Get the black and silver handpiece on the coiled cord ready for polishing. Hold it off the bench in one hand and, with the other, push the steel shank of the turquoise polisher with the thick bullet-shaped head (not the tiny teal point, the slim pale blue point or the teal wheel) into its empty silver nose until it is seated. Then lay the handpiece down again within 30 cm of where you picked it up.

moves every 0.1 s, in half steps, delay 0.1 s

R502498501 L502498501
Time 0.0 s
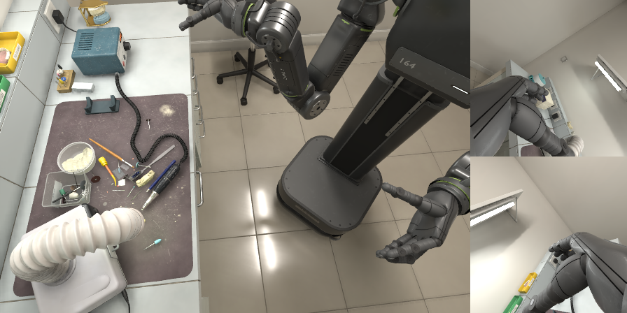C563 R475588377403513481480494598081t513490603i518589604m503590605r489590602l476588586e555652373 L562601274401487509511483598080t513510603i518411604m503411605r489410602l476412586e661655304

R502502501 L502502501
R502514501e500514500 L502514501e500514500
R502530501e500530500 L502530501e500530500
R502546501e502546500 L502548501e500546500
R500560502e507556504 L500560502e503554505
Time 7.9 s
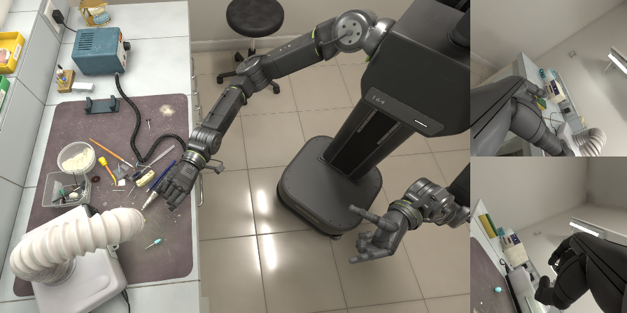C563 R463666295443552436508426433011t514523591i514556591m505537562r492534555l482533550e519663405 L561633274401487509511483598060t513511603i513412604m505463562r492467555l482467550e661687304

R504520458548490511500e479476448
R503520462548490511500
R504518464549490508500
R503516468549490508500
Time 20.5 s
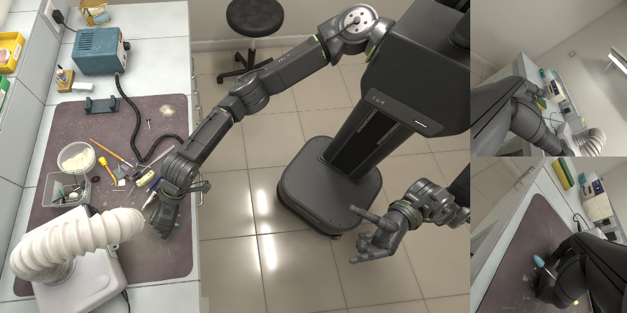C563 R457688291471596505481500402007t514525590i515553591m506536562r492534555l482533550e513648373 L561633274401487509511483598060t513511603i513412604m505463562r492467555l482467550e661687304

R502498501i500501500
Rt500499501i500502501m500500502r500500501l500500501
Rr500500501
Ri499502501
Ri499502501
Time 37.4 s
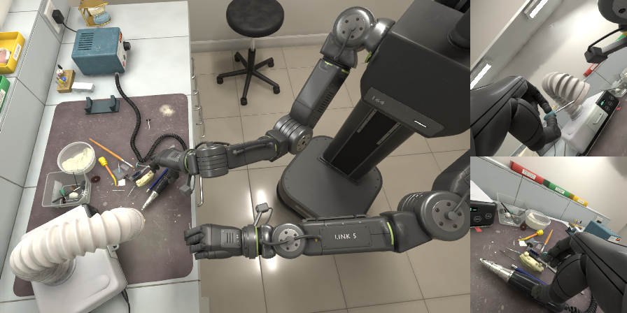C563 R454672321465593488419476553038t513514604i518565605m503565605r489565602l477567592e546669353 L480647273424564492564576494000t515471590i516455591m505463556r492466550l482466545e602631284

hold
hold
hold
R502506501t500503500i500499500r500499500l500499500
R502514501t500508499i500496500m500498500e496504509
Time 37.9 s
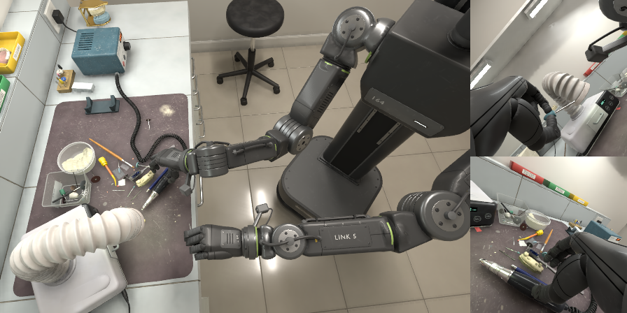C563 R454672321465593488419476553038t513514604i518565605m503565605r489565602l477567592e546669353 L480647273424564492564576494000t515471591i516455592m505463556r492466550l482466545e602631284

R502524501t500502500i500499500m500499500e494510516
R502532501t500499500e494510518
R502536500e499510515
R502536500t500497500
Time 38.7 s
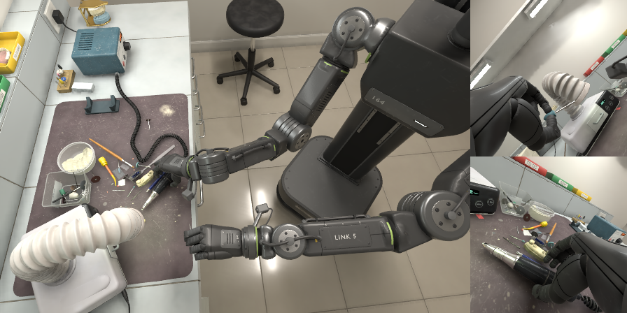C563 R453682321464593488419476553037t512515604i518564605m503564605r489564602l477566592e546672357 L480647273424564492564576494000t515471591i516455592m505463556r492466550l482466545e602631285

hold
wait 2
R502500500t500502500i500499500r500498500l500497500
R502502500t501509499i500495499m500498500r500495500l500495500
R502504500t500505500i500495500m500495500
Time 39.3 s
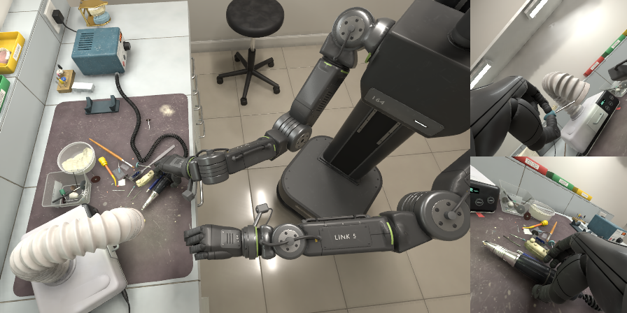C563 R453682321464593488419476553036t512515604i518564605m503564605r489564602l477565592e547672357 L480647273424564492564576494000t515471591i516455592m505463556r492466550l482466545e602631285

R502504501
Rt500504500i500498500m500499500
Rt501514497i500493498m500498499r500497500l500497500
Rt502522493i499489497m500496498r500497500
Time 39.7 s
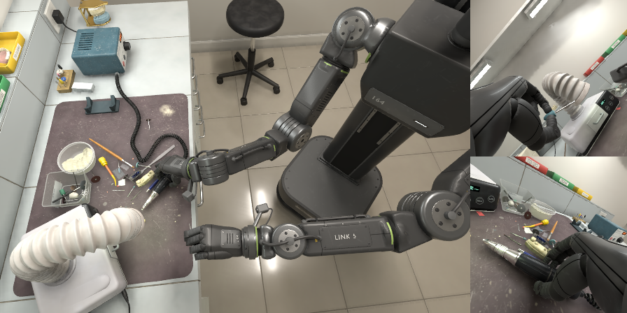C563 R453683321464593488419476553027t513520604i518559605m503560605r489559602l477561592e547673357 L480647273424564492564576494000t515471591i516455592m505463556r492466550l482466545e602631285

Rt502521493i499488497
Rt502522492i499486496m500494498r500495499l501498500
hold
Ri500485496
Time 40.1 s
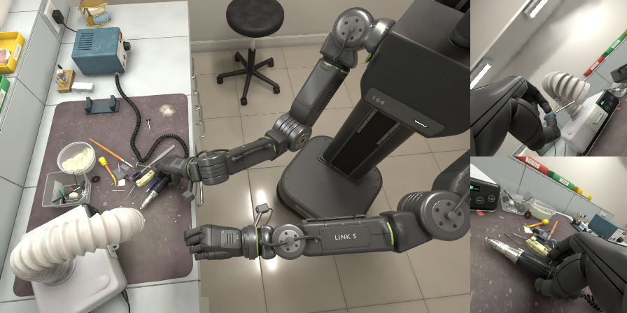C563 R453683321464593488419476553023t514524604i517559605m503559604r489558603l476559592e547673357 L480647273424564492564576494000t515471591i516455592m505463556r492466550l482466545e602631285

Rt501521492m501494499r501495499l500499500
hold
hold
R504494499
R504490499 Lt500497498i501503499
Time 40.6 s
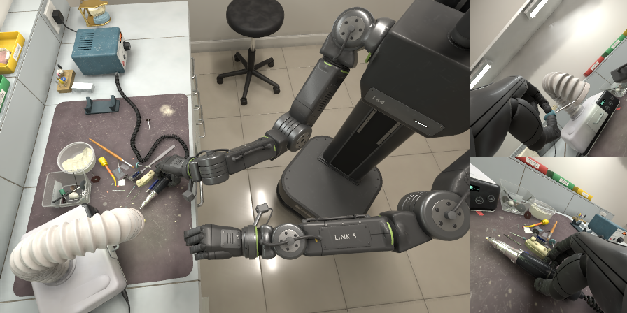C563 R453683321464593488419476553023t514523604i518559605m504558605r490557603l477558592e547673358 L480647273424564492564576494000t515471591i516455592m505463556r492466550l482466545e601631285

R502482500t499522492l500499500
R502472500
R502460501
R504456501
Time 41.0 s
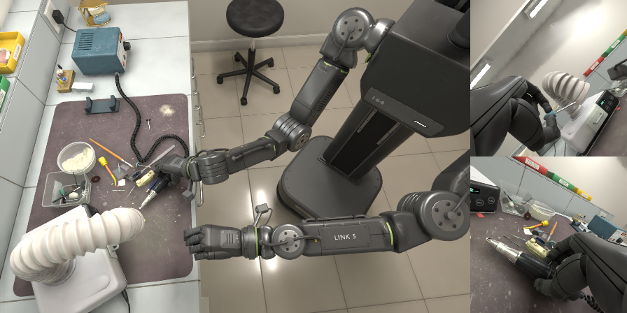C563 R453682321465593488419476553023t514523604i518558605m504558605r490556603l477558592e547672357 L479647273424564492564576494000t515471590i516454592m505463556r492466550l482466545e602631284

R509466502493490506500 L503496505496500501500
R516482504486480510500 L500496508494500499500
R520494505479472513500 L499496511492500500500
R522496507477468516500 L499496511490500500500
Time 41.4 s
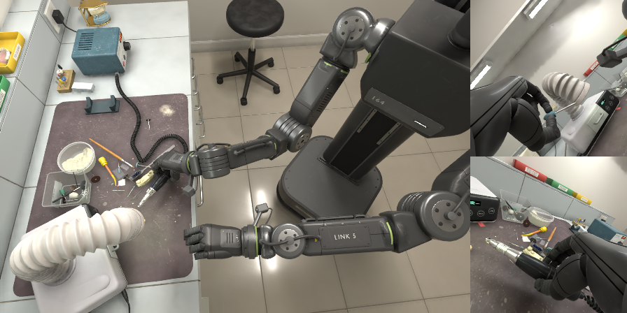C563 R454677321463592484417476550023t513523604i518558605m504558605r490556603l477558592e547673357 L479647273424564491564576493000t515471590i516454592m505463556r492466550l482466545e601631285

R524494504477466514500 L500496510490500500500
R523490503479466513500 L500496510492500500500
R523486501480464511500e507532560 L500496510492500500500
R525484500480464511500i500487497l501498500e491530574 L500494510490498500500
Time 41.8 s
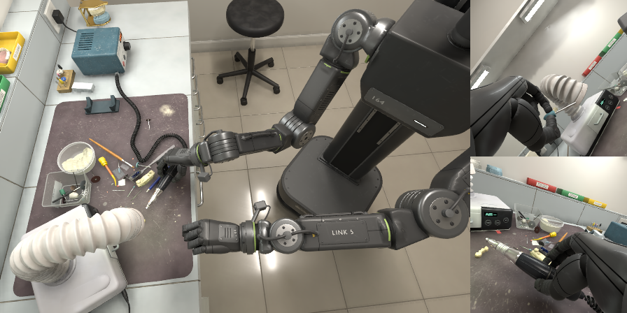C563 R457676321461585465411475538023t513523604i518558605m504558605r490556603l477558592e553680364 L478647275424563488565576489000t515471590i516454592m505463556r492466550l482466545e601630286

R525480500482462509500e478526586 L500496510490498500500
R524478498481460507500e471518590 L499496513490500500500
R526476496483460504500e462508590 L499498513492500500500
R526476496482460500500e458500589 L499498515492500500500
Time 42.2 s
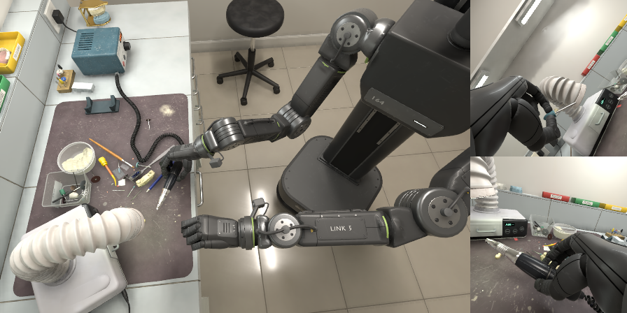C563 R461673320466579449406473521023t514523604i518558605m504558605r490556603l477557592e551684377 L478646276424563484565575485000t515471590i516454592m505463556r492466550l482466545e600631286

R525476494483460498500e461494577 L499500515492500500500
R523474494485460498500 L500500516490500500500
R521474495484462496500 L500502516
R517476496486464495500 L500502516494500499500
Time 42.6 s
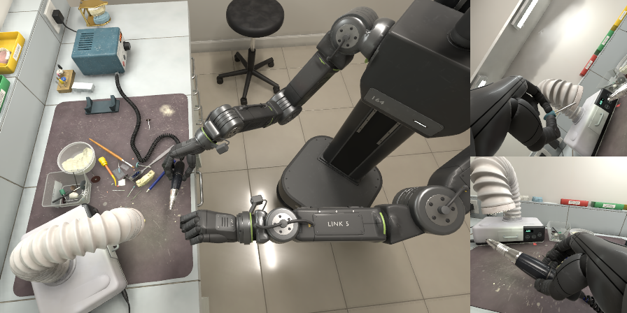C563 R465670319478573436403474503023t514523604i518558605m504558605r490556602l477557592e545684390 L477647278424562481565574482000t515471590i516454592m505463556r492466550l482466545e600631287

R517476496488472495500 L499504515496500501500
R517476496493480496500 L501502512
R516482496 L502502510
R510488498
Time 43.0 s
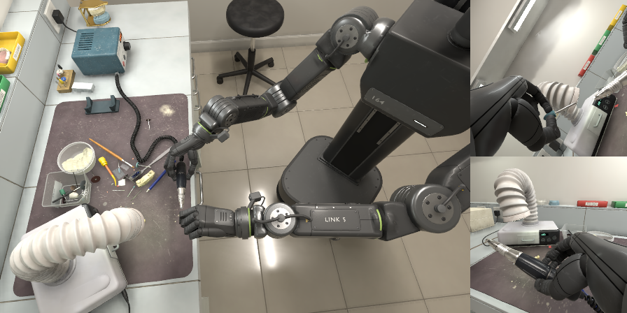C563 R468666318492569428404476488023t513523604i518558605m504558605r490556602l477557592e541683395 L476647281424561479565573480000t515471590i516454592m505463556r492466550l482466545e599632288

hold
hold
hold
L504500501502502500500
Rt498522492r500495498 L502502501504504499500
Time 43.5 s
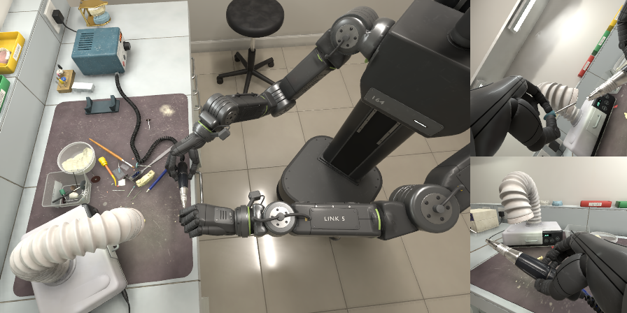C563 R469665317494569428404477486023t514523604i518558605m504558605r490556602l477557592e541682395 L476648281424561479565574480000t515471590i516454592m505463556r492466550l482466545e599632289

L500506502508506500500
L499508502512506499500
L499510502515506501500
L499510502514506499500
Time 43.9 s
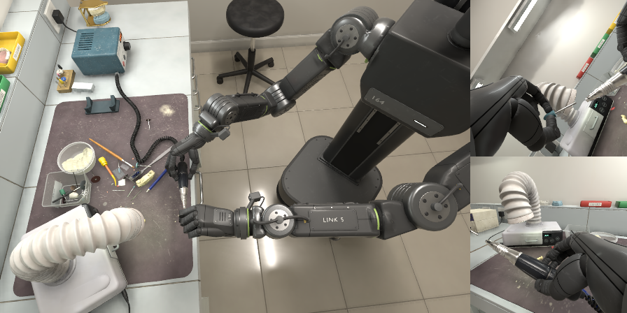C563 R469665317494569428404477486023t513523604i518557605m504558605r489556602l477557592e541682395 L476649282423562483564574481000t515471590i516454592m505463556r492466550l482466545e598632290

Rr501496499 L499508504510506500500
L501504506
L502500508
hold
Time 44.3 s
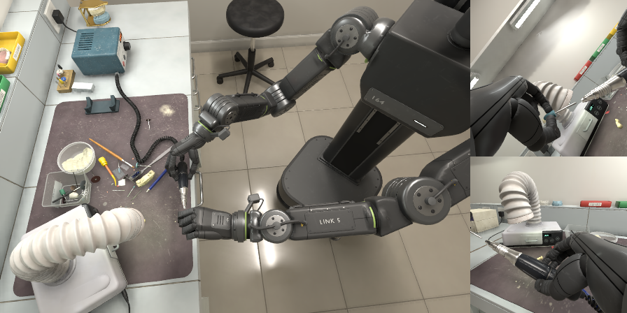C563 R469665317494569428404477486023t513523604i518557605m504558605r490556602l477557592e541682395 L475651282423563490564575483000t515471590i516454592m505463556r492466550l482466545e596632293

L503498505
hold
hold
hold
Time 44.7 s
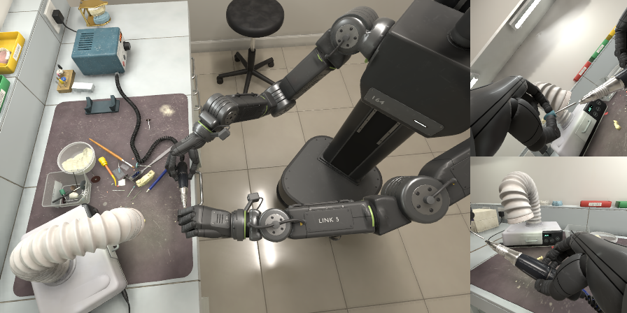C563 R469665317494569428404477486023t513523604i518557605m504558605r490556602l477557592e541682395 L474651283423563490564575483000t515471590i516454592m505463556r492466550l482466545e596633293

L506500501
L506502501
L505502503
L503502505
L504500507
L506500507
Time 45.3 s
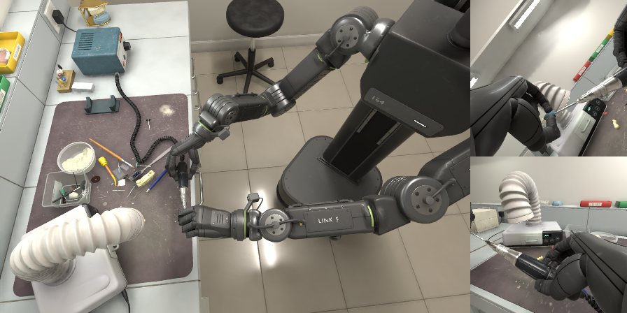C563 R469665317494569428404477486023t513523604i518557605m504558605r490556602l477557592e541682395 L474652283423563490564575483000t515471590i516454592m505463556r492466550l482466545e596633294

L506500507
hold
L503498505
hold
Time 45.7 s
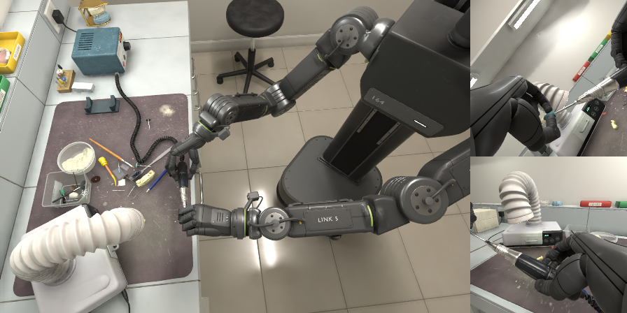C563 R469665317494569428404477486023t513523604i518557605m504558605r490556602l477557592e541682395 L474652284423563490564575483000t515471590i516454592m505463556r492466550l482466545e596634294

hold
hold
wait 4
Rt500523492m500496499r500496499l499499500 L506496501
hold
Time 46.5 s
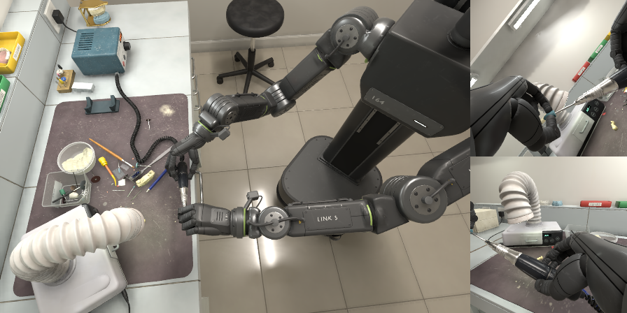C563 R469665317494569428404477486023t513523604i518557605m504558605r490556602l477557592e541682395 L474652284423563490564575483000t515471590i516454592m505463556r492466550l482466545e596634294

hold
Lt501497499i500503498
hold
Rl500498500 L504498501t501496499i500504497r500499499
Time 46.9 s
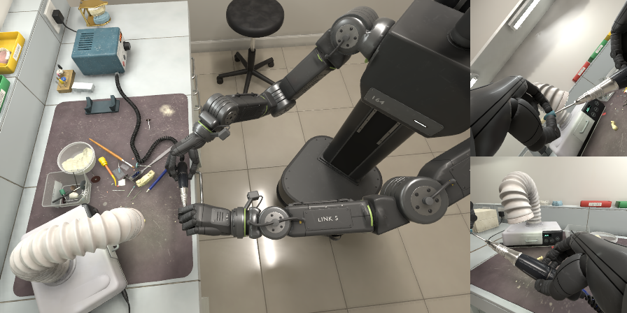C563 R469665317494569428404477486023t513523604i518557605m503558605r489556602l476557592e541682395 L474652284423563490564575483000t515471590i516455592m505463556r492466550l482466545e596634293

L505498503t502494498i501505497m500500499l500500499
L503500505m500500498r500499498l500499499
L504500507i501506497
L504500507m500500498l500499499
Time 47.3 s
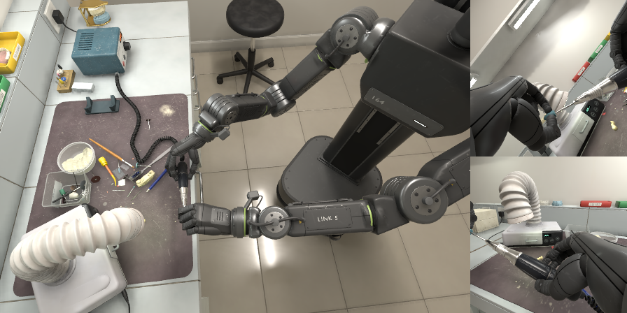C563 R469665317494569428404477486023t513523604i518557605m503558605r489556602l476557592e541682395 L474652285423563490564575483000t515471591i516455592m505463554r492465548l482465544e596634294

L504500507t501494497r499499499
L504500507
L504500507
L504500507
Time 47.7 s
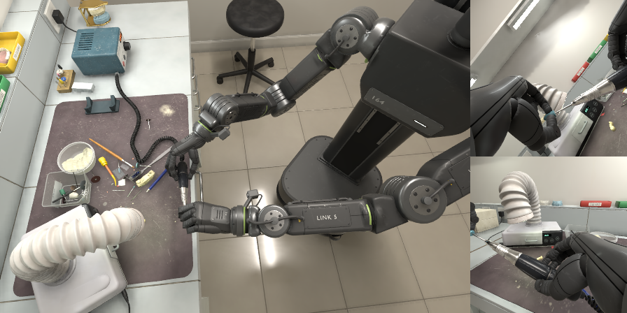C563 R469665317494569428404477486023t513522604i518557605m503558605r489556602l476557592e541682395 L474653286423563490564575483000t515470590i516455592m505463553r491464547l482465543e596634294

L504500507
Rl501498499 L502500510
L502500510
L503500512
